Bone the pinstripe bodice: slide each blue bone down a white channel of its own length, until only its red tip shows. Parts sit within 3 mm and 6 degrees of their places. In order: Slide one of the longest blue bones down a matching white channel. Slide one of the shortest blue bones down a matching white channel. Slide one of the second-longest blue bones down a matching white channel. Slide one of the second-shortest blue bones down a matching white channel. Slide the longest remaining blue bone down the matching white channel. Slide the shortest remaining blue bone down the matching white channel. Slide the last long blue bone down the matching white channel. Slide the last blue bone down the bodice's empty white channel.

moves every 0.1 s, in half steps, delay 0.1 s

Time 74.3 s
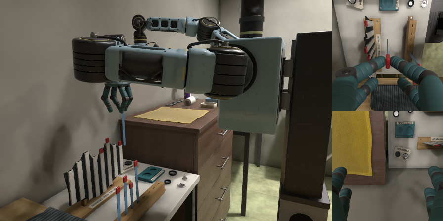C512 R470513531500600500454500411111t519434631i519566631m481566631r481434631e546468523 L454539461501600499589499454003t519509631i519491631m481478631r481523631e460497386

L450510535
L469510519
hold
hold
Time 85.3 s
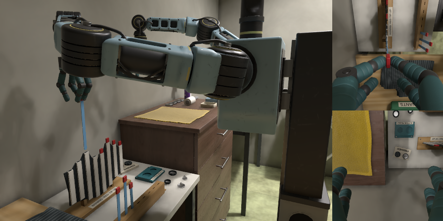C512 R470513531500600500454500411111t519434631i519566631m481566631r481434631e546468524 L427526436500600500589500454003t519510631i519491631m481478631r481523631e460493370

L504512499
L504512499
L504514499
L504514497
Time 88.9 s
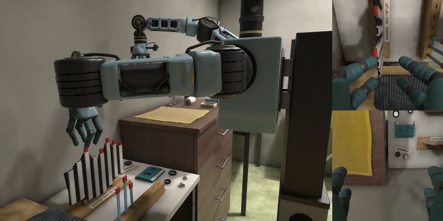C512 R470513531501600500454500411111t519434631i519566631m481566631r481434631e546467524 L434562434499600500589501454030t519523631i519477631m481478631r481523631e460508361

L628536435
L628546437
L624556440
L604578450
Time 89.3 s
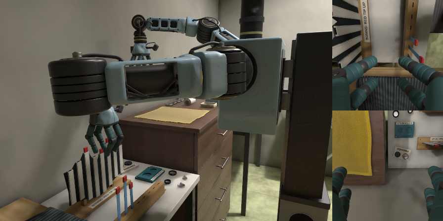C512 R470513531501600500454500411111t519434631i519566631m481566631r481434631e546468523 L452566424499600500589501454029t519523631i519477631m481478631r481523631e464509348

L576600464
L549612478
L524608489e503530504
L513590495e500526510
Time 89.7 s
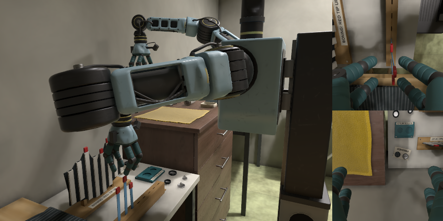C512 R470513531500600500454500411111t519434631i519566631m481566631r481434631e546468523 L466580417499600500589501454029t519523631i519477631m481478631r481523631e468514342

L505568497
L506542499
L504522499
hold
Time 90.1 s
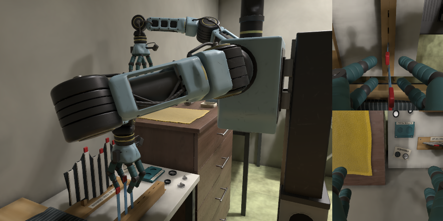C512 R470513531501600500454500411111t519434631i519566631m481566631r481434631e546467524 L467592417500600500589500454029t519523631i519477631m481478631r481523631e468518343

hold
hold
hold
Lt500490500i500509501
Lt500487500i500508501
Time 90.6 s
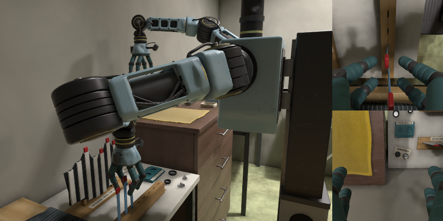C512 R470513531501600500454500411111t519434631i519566631m481566631r481434631e546467524 L467593417500600500589500454029t519523631i519477631m481478631r481523631e468518343

Li500509500
Li500508499
hold
hold
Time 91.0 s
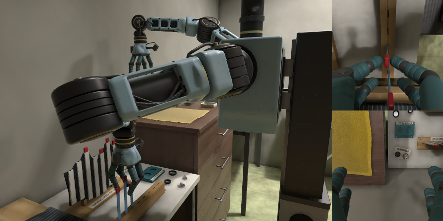C512 R470513531501600500454500411111t519434631i519566631m481566631r481434631e546467524 L467593417500600500589500454007t519510631i519487631m481478631r481523631e468518343

hold
Lt500499500i500502500
Lt500498501i500503500
Li500504500
Lt500497500i500504500
Li500504499
Lt500497498i500504498
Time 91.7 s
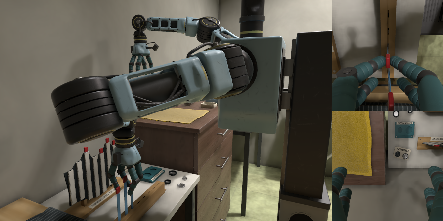C512 R470513531500600500454500411111t519434631i519566631m481566631r481434631e546467524 L467593417500600500589500454003t519509632i519490632m481478631r481523631e468518343

Lt500498497i500504497
L502494498
L502468500
L500434500
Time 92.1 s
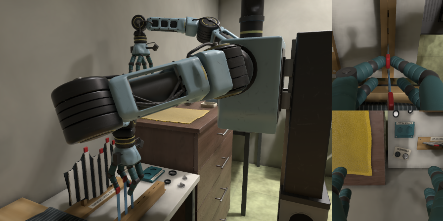C512 R470513531501600500454500411111t519434631i519566631m481566631r481434631e546467524 L467593417500600500589500454003t519510630i519491631m481478631r481523631e468518343

L496400501
L486378501
L465370499
L442374497
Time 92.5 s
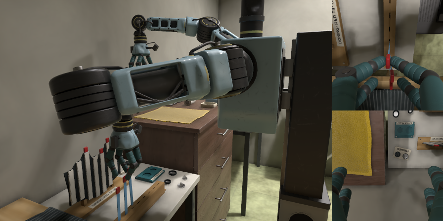C512 R470513531501600500454500411111t519434631i519566631m481566631r481434631e546467524 L465578417500600500589501454003t519510630i519491631m481478631r481523631e468514341

L420382496
L403394493e492460510
L391406494
L381418496
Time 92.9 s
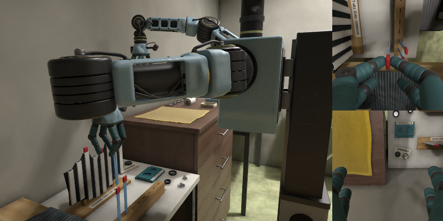C512 R470513531500600500454500411111t519434631i519566631m481566631r481434631e546467524 L453561416500600500589500454003t519510630i519491631m481478631r481523631e468508341

L374432501
L369446506
L378466515
L394484520
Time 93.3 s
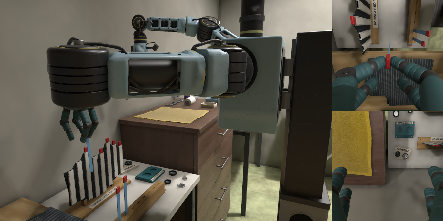C512 R470513531500600500454500411111t519434631i519566631m481566631r481434631e546467524 L433550417501600500589499454003t519510630i519491631m481478631r481523631e465504346

L420498520
L442504518
hold
L485504505
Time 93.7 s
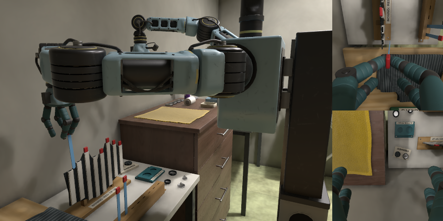C512 R470513531500600500454500411111t519434631i519566631m481566631r481434631e546467524 L420549420501600500589499454003t519510630i519491631m481478631r481523631e462504355

hold
hold
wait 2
L500500502
L497502505
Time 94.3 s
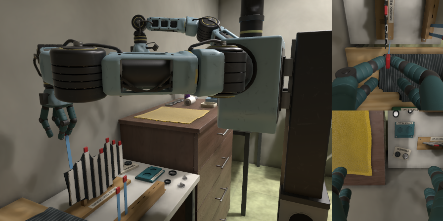C512 R470513531501600500454500411111t519434631i519566631m481566631r481434631e546467524 L419550420500600500589500454003t519510630i519491631m481478631r481523631e461504356

L495504505
L491506506
L493508506
L495510505
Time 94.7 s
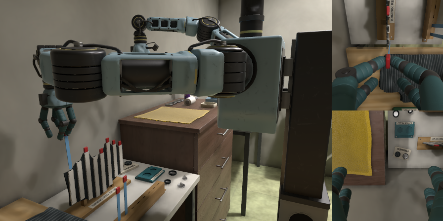C512 R470513531501600500454500411111t519434631i519566631m481566631r481434631e546467524 L418551421500600500589500454003t519510630i519491631m481478631r481523631e461504358

L498512502
L502512500
L502512500
hold
